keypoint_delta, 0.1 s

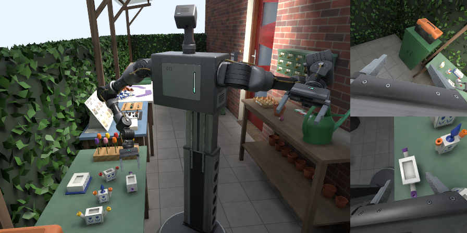R -286 776 1183, 14 81 -57, -97 0 -23, 88. L 401 272 716, -63 54 -56, -71 -10 70, 110. Base. Camera 890, -1 35 94, 100 2 0

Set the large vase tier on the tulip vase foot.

R501511492 B500500500
